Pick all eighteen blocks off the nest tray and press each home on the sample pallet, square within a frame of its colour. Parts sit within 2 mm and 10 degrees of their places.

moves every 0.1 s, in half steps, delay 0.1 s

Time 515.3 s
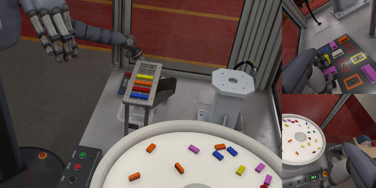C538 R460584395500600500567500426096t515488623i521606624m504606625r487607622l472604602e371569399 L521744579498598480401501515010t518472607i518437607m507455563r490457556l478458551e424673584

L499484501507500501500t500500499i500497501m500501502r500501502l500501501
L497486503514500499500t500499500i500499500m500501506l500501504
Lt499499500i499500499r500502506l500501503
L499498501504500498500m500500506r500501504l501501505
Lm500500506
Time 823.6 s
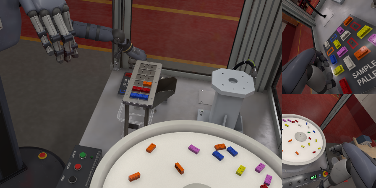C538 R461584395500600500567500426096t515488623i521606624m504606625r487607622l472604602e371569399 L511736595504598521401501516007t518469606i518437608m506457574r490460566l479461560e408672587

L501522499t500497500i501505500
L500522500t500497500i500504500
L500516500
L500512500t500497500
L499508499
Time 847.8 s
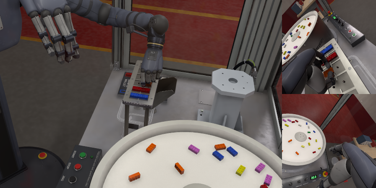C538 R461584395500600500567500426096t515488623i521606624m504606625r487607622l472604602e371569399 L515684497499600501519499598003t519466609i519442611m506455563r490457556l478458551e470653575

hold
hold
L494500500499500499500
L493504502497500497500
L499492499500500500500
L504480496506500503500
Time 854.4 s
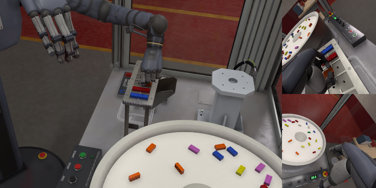C538 R461584395500600500567500426096t515488623i521606624m504606625r487607622l472604602e371568399 L514684497500600499518501598003t518466608i519441611m506455563r490457556l478458551e470651577

L499492499500500500500
L493504502494500497500
L499492499499500499500
L503480494506500503500
L499492499503500500500
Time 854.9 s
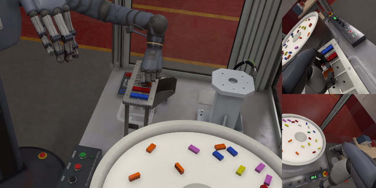C538 R461584395500600500567500426096t515488623i521606624m504606625r487607622l472604602e371568399 L514684497499600500519500598003t519466609i519442611m506455563r490457556l478458551e470650577

L493504502496500496500
L497492500499500499500
L504482496504500501500
L499492499500500500500
L493502502494500497500
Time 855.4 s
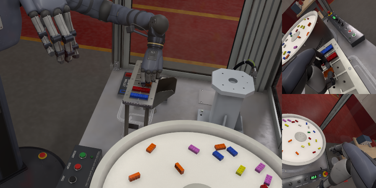C538 R461584395500600500567500426096t515488623i521606624m504606625r487607622l472604602e371569399 L515684497499600502519499598003t519466609i519442611m506455563r490457556l478458551e471650576

L499492499499500499500
L504480496506500503500
L504484496504500501500
L500492497497500497500
L499494499
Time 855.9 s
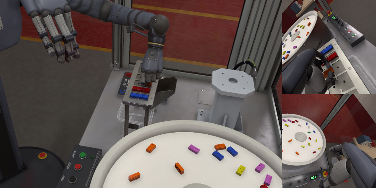C538 R461584395500600500567500426096t515488623i521606624m504606625r487607622l472604602e371569399 L515684497498600502519499598003t519466609i519442611m506455563r490457556l478458551e471649576

hold
hold
L494500500499500499500
L493504502
L499492499501500501500
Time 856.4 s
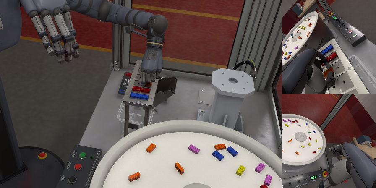C538 R461584395500600500567500426096t515488623i521606624m504606625r487607622l472604602e371568399 L514684497500600499519501598003t519466608i519441611m506455563r490457556l478458551e470650577

L503480494506500503500
L497492497500500500500
L493502502494500497500
L499492499499500499500
L503480494504500501500
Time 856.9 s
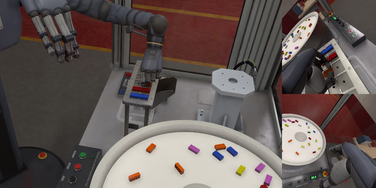C538 R461584395500600500567500426096t515488623i521606624m504606625r487607622l472604602e371568399 L514684497500600499519501598003t518466608i518441611m506455563r490457556l478458551e470650577

L499492499500500500500
L493502502494500497500e491500513
L499492499499500499500
L503480494506500503500
L497492497503500500500
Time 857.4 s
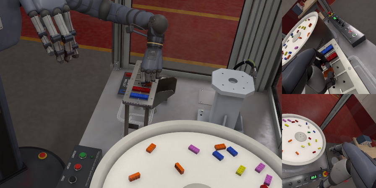C538 R461584395500600500567500426096t515488623i521606624m504606625r487607622l472604602e371569399 L514684497499600501519500598003t519466609i519442611m506455563r490457556l478458551e470649578

L493502502496500496500
L497492500497500497500
L503480494504500501500
L499492499501500501500
L493502502494500497500
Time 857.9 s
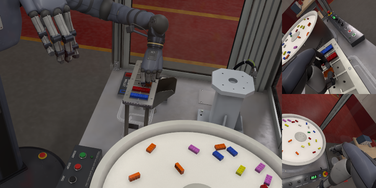C538 R461584395500600500567500426096t515488623i521606624m504606625r487607622l472604602e371569399 L515684497499600502519498598001t519465608i519443610m506455563r490457556l478458551e471649577

L493500502500500500500t502483488i504517488
L504484496504500501500
L507490498
Lt502481487i504518487
hold
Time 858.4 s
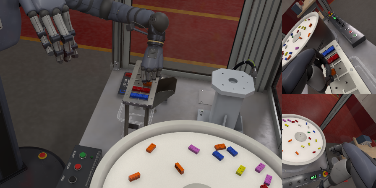C538 R461584395500600500567500426096t515488623i521606624m504606625r487607622l472604602e371569399 L515682497499600501519499598000t519458605i519449607m506455563r490457556l478458551e472648577

Li504518486
Lt502482488i504517487m500500499r500499499
L499484501492500500500t501487490i503512490m500500501r499500500l500500501
L500464506483500501500t500499497i501499497m500502504r500501502l501502503
R500500500 L499466507485500502500t499512501i499487500m500503508r500502505l501502507
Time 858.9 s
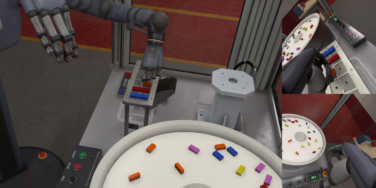C538 R461584395500600500567500426096t515488623i521606624m504606625r487607622l472604602e371569399 L515680497499600497519503598000t519458605i519449607m507455563r490457556l478458551e471648578

Lt499516502i498484502m500501506r500503508l501502507
Li498488502m500500506
Lt500506501m500499505r500501505
Lt500501500r500500502l500500501
Lt500499500
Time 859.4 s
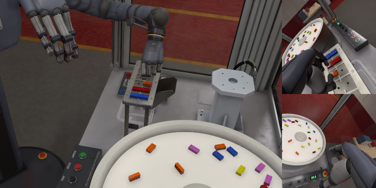C538 R461584395500600500567500426096t515488623i521606624m504606625r487607622l472604602e371569399 L514677497498600492519508598013t518473607i518433608m507457573r490460565l479461559e470648579

L499506501i500501500r500500501
L500524500
L501538499t500499500
L501538499i500501500
L500530500499500499500t500499500
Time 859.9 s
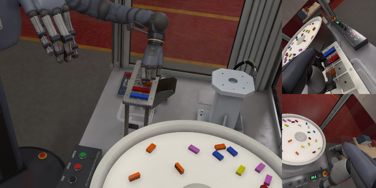C538 R461584395500600500567500426096t515488623i521606624m504606625r487607622l472604602e371569399 L515682497498600492519508598012t518472607i518434608m507456574r490460566l478461559e469650579

L497522500
L497516500
L500508500
hold
hold
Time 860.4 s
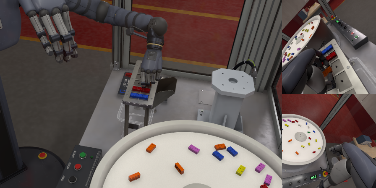C538 R460584395500600500567500426096t515488623i521606624m504606625r487607622l472604602e371569399 L514686497499600491519509598011t518471606i518435608m507456574r490460566l478461559e467652578

Lt500499500i500502500
Lt500496500i500505500
Lt500496500
Lt500496500i501505500
Li500499500
Lt500498498i501505498m500500499r500500499
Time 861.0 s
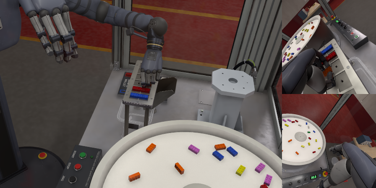C538 R460584395500600500567500426096t515488623i521606624m504606625r487607622l472604602e371569399 L514686497499600491519509598004t518467607i518440608m507456574r490460566l478461559e467652578

Lt500489494i502512493m500500497r500500497l501500498
Lt502482489i504519488
Lt502481489i504519488m500500497r500500497l501499497
Lt502479488i504520488m500500497r500500497
Li504520487m500500497r500500497l501500498
Lm500500497r500500497l500500498
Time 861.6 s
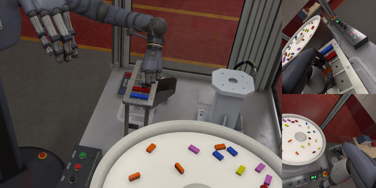C538 R460584395500600500567500426096t515488623i521606624m504606625r487607622l472604602e371569399 L515686497499600491519509598003t518467606i519440608m507456569r490460562l479460556e467652578

Lt502479487m500500497r500500497l500500498
hold
Lm500500497r500499498l500499498
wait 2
Lm500499498r500499498l500499499
hold
L499504501
L499502501r499498499l500500499
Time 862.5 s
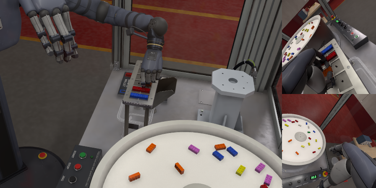C538 R461584395500600500567500426096t515488623i521606624m504606625r487607622l472604602e371569399 L515686497499600491519509598004t518467606i519440608m507455563r490459556l478458551e468652578

L499500501
hold
L500498500
L500498500503500500500
L500496500
L500496500503500500500
L499494499
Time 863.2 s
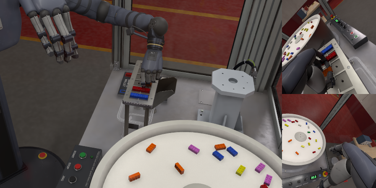C538 R461584395500600500567500426096t515488623i521606624m504606625r487607622l472604602e371569399 L515686497499600493519507598004t518467607i519440608m507455563r490457556l478458551e468652578

L499494499504500498500
hold
L499492499
L499492499503500500500
L499492499504500498500
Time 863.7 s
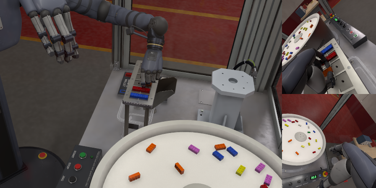C538 R461584395500600500567500426096t515488623i521606624m504606625r487607622l472604602e371569399 L515686497499600495519505598004t518467607i519441608m507455563r490457556l478458551e469651578

hold
L499492499504500498500
L499490499
hold
L499490499501500499500
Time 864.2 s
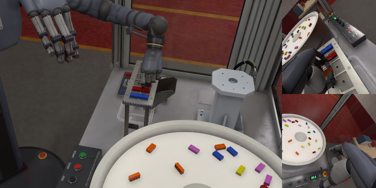C538 R461584395500600500567500426096t515488623i521606624m504606625r487607622l472604602e371569399 L515685497500600499519501598004t518467607i519441608m507455563r490457556l478458551e470650578

hold
hold
L497490500
hold
L499490499t503476484i504522485
L499488499501500499500
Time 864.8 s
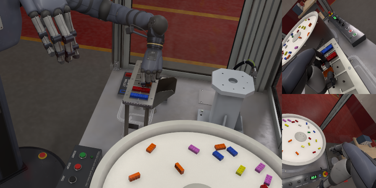C538 R461584395500600500567500426096t515488623i521606624m504606625r487607622l472604602e371569399 L515685497500600499519501598003t518467608i519441609m507455563r490457556l478458551e470649578

hold
hold
L499488499i505522482
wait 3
L499486499
L501486499501498501500
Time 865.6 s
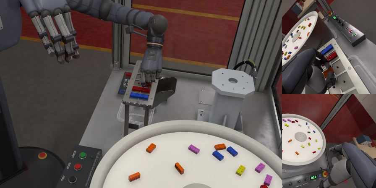C538 R461584395500600500567500426096t515488623i521606624m504606625r487607622l472604602e371569399 L515684497500600500519500598003t518467608i518442610m507455563r490457556l478458551e471649578

L504484498
L500490500
L493500502494500497500
L496496502497500497500
L503486497503500503500
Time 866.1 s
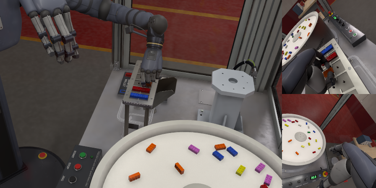C538 R461584395500600500567500426096t515488623i521606624m504606625r487607622l472604602e371569399 L514684497501600499519501598003t518467608i518441610m507455563r490457556l478458551e470649578

L500490497503500503500
L493500502497500497500
L496496502
L503484497503500503500
L501488499503500503500
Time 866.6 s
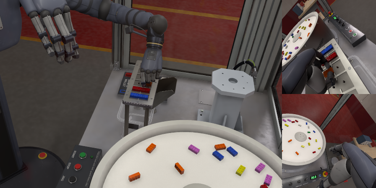C538 R461584395500600500567500426096t515488623i521606624m504606625r487607622l472604602e371569399 L514684497500600500519500598003t518467608i518442610m507455563r490457556l478458551e470649578

L493500502497498497500
L496494502
L503482497504500501500
L500488497503500503500
L493500502497500497500
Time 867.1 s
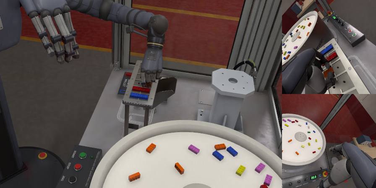C538 R461584395500600500567500426096t515488623i521606624m504606625r487607622l472604602e371569399 L515684497499600502519498598003t518467609i518442610m507455563r490457556l478458551e471649577

L496494502
L503480497504500501500
L501486499503500503500
L493500502494498497500
L496494502496498496500
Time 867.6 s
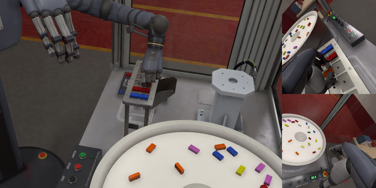C538 R461584395500600500567500426096t515488623i521606624m504606625r487607622l472604602e371569399 L515684497499600501519499598003t518467609i518442610m507455563r490457556l478458551e471648577

L503480497504500501500
L500486497503500503500
L493500502494500497500
L496494502497500497500
L503480497504500501500
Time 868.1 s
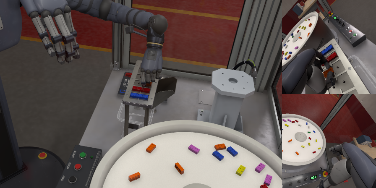C538 R461584395500600500567500426096t515488623i521606624m504606625r487607622l472604602e371569399 L514684497501600499519501598003t518467608i518442610m507455563r490457556l478458551e470649578

L501486499
L492500503496498496500
L496494502497498497500
L503480497503500503500
L501486499
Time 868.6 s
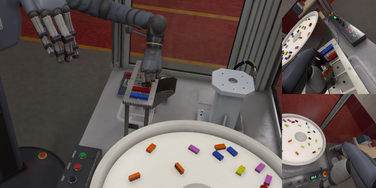C538 R461584395500600500567500426096t515488623i521606624m504606625r487607622l472604602e371569399 L514684497500600500518500598003t518467609i518442610m507455563r490457556l478458551e470648578

L493500502496500496500
L496494502496500496500
L503480497503500503500
Le517482493
L500488500499498499500
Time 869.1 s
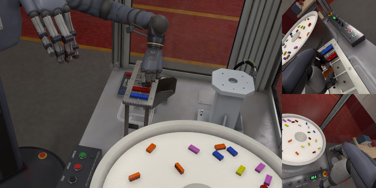C538 R461584395500600500567500426096t515488623i521606624m504606625r487607622l472604602e371569399 L515684497498600502519499598003t518467609i518442611m507455563r490457556l478458551e471648578

L499490501
hold
hold
L493500502497500497500
L492504503
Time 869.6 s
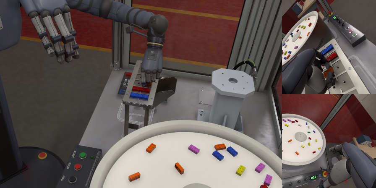C538 R461584395500600500567500426096t515488623i521606624m504606625r487607622l472604602e371569399 L515684497500600500519500598003t518467609i518442610m507455563r490457556l478458551e471647578

L497492500501500501500
L503482497506500505500
L499492499501500501500
L492502503496500496500
L497492500499500499500
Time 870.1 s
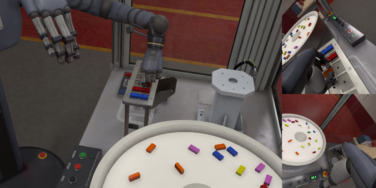C538 R461584395500600500567500426096t515488623i521606624m504606625r487607622l472604602e371569399 L515684497500600500519500598003t518467609i518442610m507455563r490457556l478458551e471647578

L503482497506500503500
L497492500501500501500
L492502503496498496500
L497492500499500499500
L503482497504500504500
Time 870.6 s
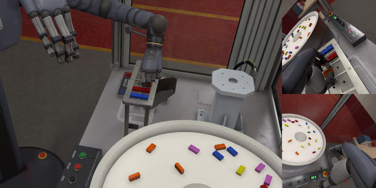C538 R461584395500600500567500426096t515488623i521606624m504606625r487607622l472604602e371569399 L514684497501600499518500598003t518467608i518442610m507455563r490457556l478458551e471647579

L497492500500500500500
L492502503494500495500
L497492500499500499500
L503482497504500504500
L499492499501500501500
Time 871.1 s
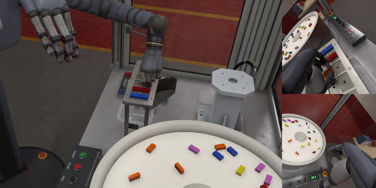C538 R461584395500600500567500426096t515488623i521606624m504606625r487607622l472604602e371569399 L515684497499600500519500598003t518467609i518442610m507455563r490457556l478458551e471647579

L492502503496498496500
L497492500499498499500
L503482497504500504500
L497492500501500501500e506488503
L492502503496500496500
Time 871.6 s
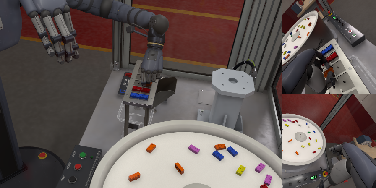C538 R461584395500600500567500426096t515488623i521606624m504606625r487607622l472604602e371569399 L515684497498600501519499598003t518467609i518442610m507455563r490457556l478458551e472647578

L497492500500500497500
L503482497506500503500
L497492500501500501500
L492502503494500495500
L497492500499500499500
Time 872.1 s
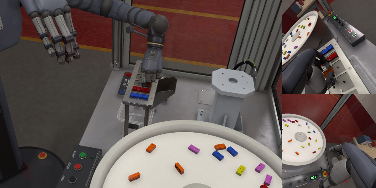C538 R461584395500600500567500426096t515488623i521606624m504606625r487607622l472604602e371569399 L515684497500600500519500598003t518467609i518442610m507455563r490457556l478458551e472646579

L503482497504500504500
L497492500501500501500
L492502503496500496500
L497492500499500499500
L503482497504500504500
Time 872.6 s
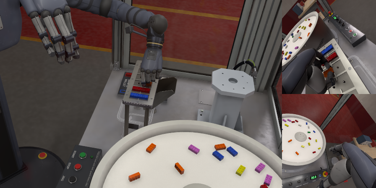C538 R461584395500600500567500426096t515488623i521606624m504606625r487607622l472604602e371568399 L514684497501600499519501598003t518467608i518442610m507455563r490457556l478458551e471646580

L497492500501500501500
L492502503494498495500
L497494500499500499500
L503482497504500504500
L497492500501500501500
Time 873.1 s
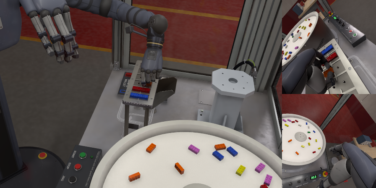C538 R461584395500600500567500426096t515488623i521606624m504606625r487607622l472604602e371568399 L515684497499600500519500598003t518467609i518442610m507455563r490457556l478458551e471646579

L492502503497500495500e491496516
L497494500500500497500
L503482497504500504500
L497492500500500503500
L492502503496500496500
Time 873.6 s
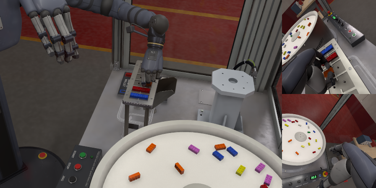C538 R461584395500600500567500426096t515488623i521606624m504606625r487607622l472604602e371569399 L515684497498600502519499598003t518467609i518442610m507455563r490457556l478458551e473644579

L497494500499500499500
L503484497504500504500
L497492500500498500500
L492502503494498495500
L497494500499500499500
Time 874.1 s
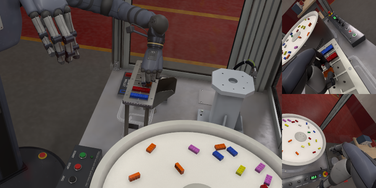C538 R461584395500600500567500426096t515488623i521606624m504606625r487607622l472604602e371569399 L515684497500600500518500598003t518467609i518442610m507455563r490457556l478458551e472644580

L503484497506500505500
L497492500501500501500
L492502503494500495500
L497494500499500499500
L503484497504500504500
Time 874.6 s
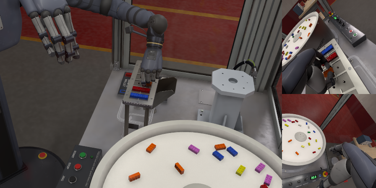C538 R461584395500600500567500426096t515488623i521606624m504606625r487607622l472604602e371569399 L514684497501600499518501598003t518467608i518442610m507455563r490457556l478458551e471644581

L497492500501500501500e506488503
L492502503497500495500
L497494500500500497500
L503484497504500504500
L497492500501500501500
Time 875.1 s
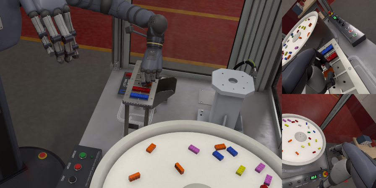C538 R461584395500600500567500426096t515488623i521606624m504606625r487607622l472604602e371569399 L515684497500600501519499598003t518467609i518442610m507455563r490457556l478458551e472643581

L492502503496498496500
L497494500499500499500
L503484497504500504500
L497494500501500501500
L492502503494500495500
